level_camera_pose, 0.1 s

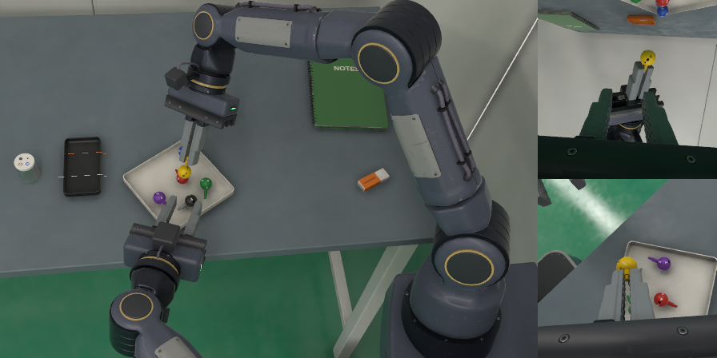R -49 956 640, -19 80 -57, -85 15 50, 5. L -50 927 524, 22 26 94, -98 2 22, 30. Camera 1091, 7 84 53, 100 -9 0
R488739410481580443415515550005 L487732381522526594402502522030

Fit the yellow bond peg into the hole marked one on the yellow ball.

R493735409478567429413520546000 L489733387521526594403493524030
